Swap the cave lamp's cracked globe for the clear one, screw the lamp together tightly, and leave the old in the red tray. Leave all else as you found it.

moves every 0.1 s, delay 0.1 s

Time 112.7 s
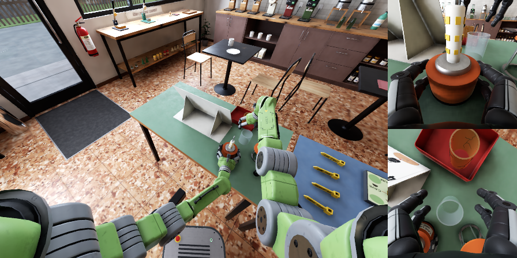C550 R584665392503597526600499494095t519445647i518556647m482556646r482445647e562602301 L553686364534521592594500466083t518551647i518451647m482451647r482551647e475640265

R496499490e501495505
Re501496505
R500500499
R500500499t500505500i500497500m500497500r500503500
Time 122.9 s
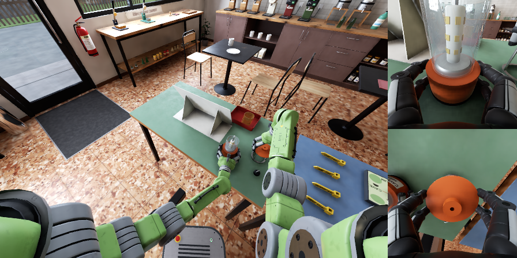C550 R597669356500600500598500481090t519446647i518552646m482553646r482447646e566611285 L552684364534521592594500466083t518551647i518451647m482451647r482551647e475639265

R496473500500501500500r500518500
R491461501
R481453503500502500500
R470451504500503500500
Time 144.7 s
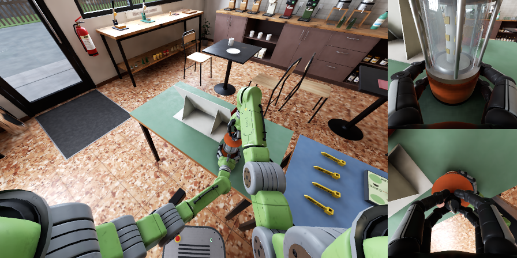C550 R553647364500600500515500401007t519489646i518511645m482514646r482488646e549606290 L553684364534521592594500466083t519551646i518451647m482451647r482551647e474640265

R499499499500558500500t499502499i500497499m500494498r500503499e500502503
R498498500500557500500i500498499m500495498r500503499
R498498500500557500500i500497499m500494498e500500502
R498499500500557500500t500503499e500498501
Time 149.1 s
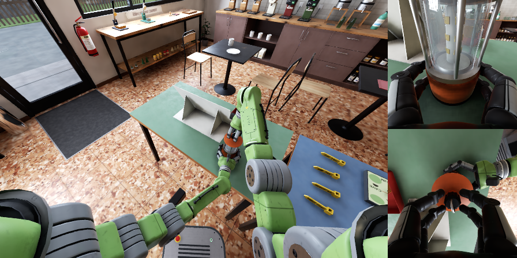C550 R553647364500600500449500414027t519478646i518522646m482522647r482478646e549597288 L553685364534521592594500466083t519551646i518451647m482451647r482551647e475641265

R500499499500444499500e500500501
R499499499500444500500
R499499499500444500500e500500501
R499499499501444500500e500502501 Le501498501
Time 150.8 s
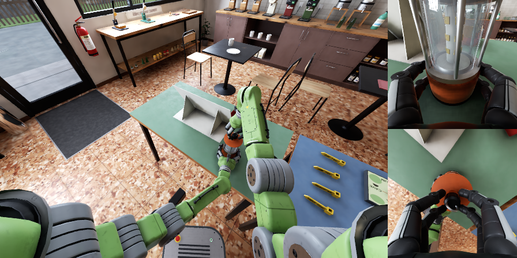C550 R553647364500600500600500509021t518482646i518519646m482519647r482481646e549595288 L553685364534521592594500466083t519551646i518451647m482451647r482551647e475640265

Rt500502499i500496499m500496499r500504499
Rt500511496i500484494m500484494r500516494
Rt500501499i500498499m500497499r500502499
Rt500508497i500488495m500487495r500513495
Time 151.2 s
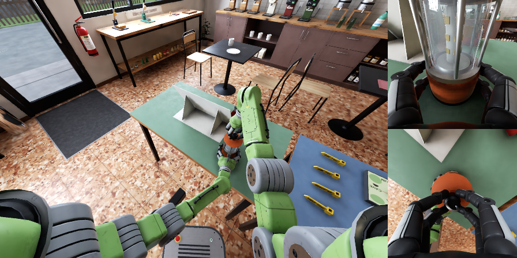C550 R553647364500600500600500509008t518488645i518512645m482513646r482486646e549595288 L553685364534521592594500466083t519551646i518451647m482451647r482551647e475640265

Rt500508497i500487495m500486494r500515494
hold
R498498499500513500500i500488495
R499498499500536500500t500505498i500490496m500488495r500513495
R499498499500552500500i500491497m500489496r500511496
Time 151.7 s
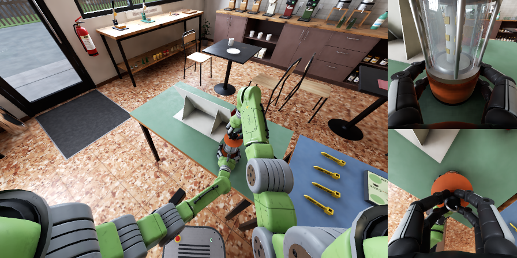C550 R553647364500600500600500494006t518489645i518511645m482512645r482487646e549596288 L553685364534521592594500466083t519551646i518451647m482451647r482551647e475640265

R498498499501557500500i500490496
R498499499501557499500m500488495r500513495
R498499499500557500500t500506498i500489495m500487494
R498498499500557500500t500505498r500511495
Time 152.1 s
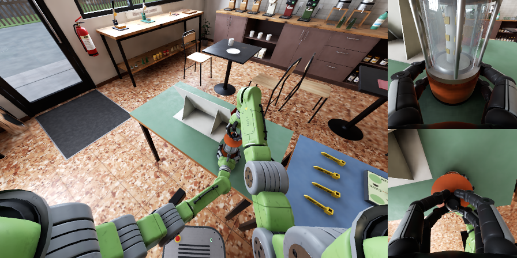C550 R553647364500600500552500415006t519489645i518511645m482513646r482487646e549602289 L553685364534521592594500465083t519551646i518451647m482451647r482551647e474640265

R499498500500558500500i500490496m500488495r500510496
R498499500500558500500t500504498i500492496m500490496
R498499499500558500500t500503499i500492497m500491497r500509497
R498498499500557500500i500493497r500508497e500503502
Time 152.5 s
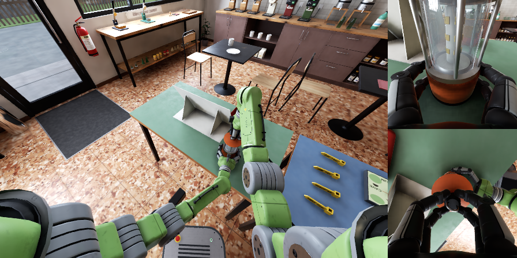C550 R553647364500600500478500402006t519489645i518512645m482512646r482487646e549606290 L553685364534521592594500465083t519551646i518451647m482451647r482551647e474640265

R499498500500557500500m500491496e500499502
R499499500500557500500e500499502
R499498500500557500500m500492497r500508497e500499501
R499498500500558500500t499503499i500494498r500507497e500499501
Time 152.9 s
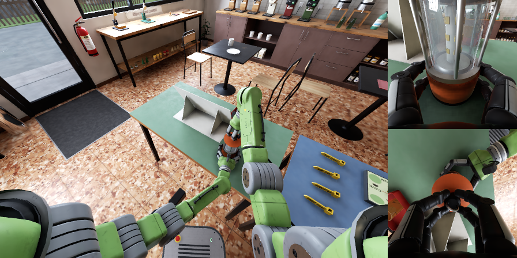C550 R553648364500600500412500453007t519489645i518512645m482512646r482487646e549607291 L553685364534521592594500465083t519551646i518451647m482451647r482551647e475640265

R499498500500558500500e500499501
R499498500500557499500e500499501
R499499500500557499500e500500501
R499498500501557500500t500503499m500493497e500500501
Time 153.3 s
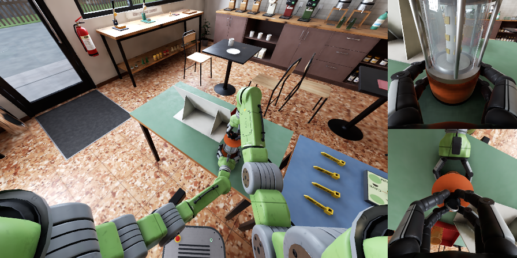C550 R553648364500600499407501537007t518488645i518511645m482512646r482487646e549607291 L553685364534521592594500465083t519551646i518451647m482451647r482551647e475640265

R499498500501558500500i500495498m500494498r500507498e500500501
R500498500500557500500t500503499e500500501
R500498500500557500500i500496499r500506498e500499501
R500499499501558500500e500499500
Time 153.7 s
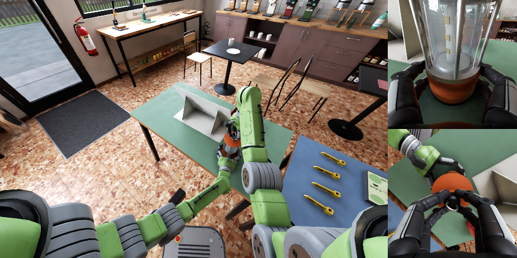C550 R553647364500600500479500598007t519488646i518511645m482512646r482486646e549607291 L553685364534521592594500465083t519551646i518451647m482451647r482551647e475640265

R499499499501558500500t500502499i501497499m501495498
R500498499500557500500m501496498r501505498
R499498499500557500500i501498499e500507504
R499499499500544500500i501498499m501496498r501504498
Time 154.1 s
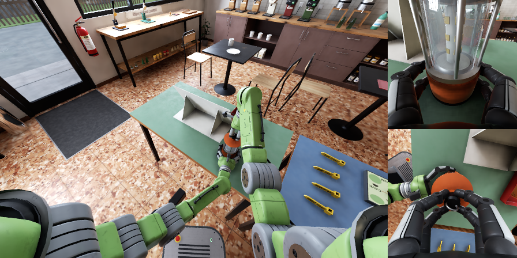C550 R553647364500600500562500579008t519488646i518511646m482513646r482486646e549609291 L553685364534521592594500465083t519551646i518451647m482451647r482551647e475640265

R499498499500521500500m501495498r501505498
Rt499503499i501495498m501493498r501506498
Rt499504498i501494497m501492497r501508496
Ri501494497m501492497
Rt500502499i500497499m500496498r500504498
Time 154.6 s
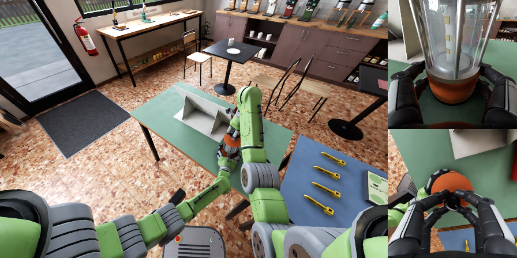C550 R553647364500600500575500566007t518488645i518511645m482513646r482486646e549610292 L553685364534521592594500465083t519551646i518451647m482451647r482551647e475640265

R499498499501497499500t501500500i500500501m500501500r500500501
R499498499501491500500t500499500i500501500r500499500
R499498499500484500500t500498500i500502500m500502500r500498500
R499499499499471500500t500497500i500502499m500503500r500498499
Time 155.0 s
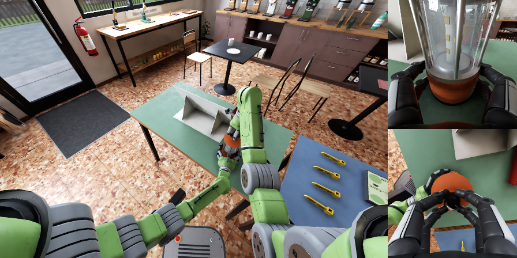C550 R553647364500600500566500575010t519487645i518513646m482514646r482484647e549610291 L553685364534521592594500465083t519551646i518451647m482451647r482551647e475640265

R499499499500455500500t500496500i500503499m500504500r500498499
R499500499500445500500t500493501i500507500m500508500r500495500
R499500499500442500500t500493501i500507501m500508500r500495500e500487497 Le500501500
R499499498500442500500m500505501r500496501
